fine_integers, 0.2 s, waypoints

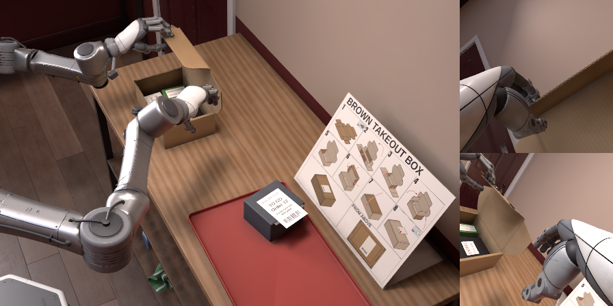R 737 -108 228, 35 24 -91, 74 52 42, 75, tips 11 5 134, 25 97 136, 7 97 135, -11 97 131. L 774 225 247, 90 0 -44, -44 0 -90, 28, tips 15 -29 134, 25 -73 135, 6 -74 134, -11 -74 131. Base. Camera 278 -1297 1333, 30 65 -70, 90 -43 -1
73695,-10754,22850,13272,25616,5658,7536,1117,537,13401,2472,9700,13567,654,9686,13525,-1094,9710,13126,77371,22530,24730,-15371,15414,-9612,2777,1507,-2930,13407,2478,-7302,13531,639,-7352,13399,-1092,-7369,13109,0,0,0

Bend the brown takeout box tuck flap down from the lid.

73660,-10806,22846,13176,25691,5642,7486,1160,498,13403,2469,9584,13571,659,9613,13498,-1097,9749,13127,75093,23741,25974,-16332,16396,-8635,2752,1462,-2672,13409,2477,-7457,13530,639,-7452,13499,-1090,-7505,13110,-8,11,2
